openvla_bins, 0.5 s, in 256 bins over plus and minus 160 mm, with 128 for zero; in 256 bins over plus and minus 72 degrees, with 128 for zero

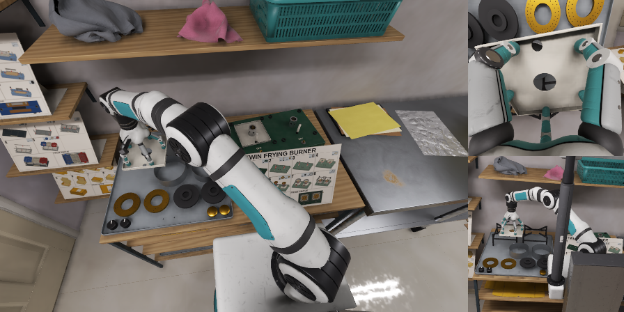R -373 -22 826, -1 59 81, -57 -66 48, 136, tips 0 -75 147, 75 -24 147, 44 63 147, -44 62 147, -72 -22 147. Base. Camera 895, 1 -59 -81

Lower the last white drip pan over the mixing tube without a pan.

129 128 128 128 128 128 255 128 127 128 128 128 128 129 128 126 128 128 128 128 127 127 128 21 128
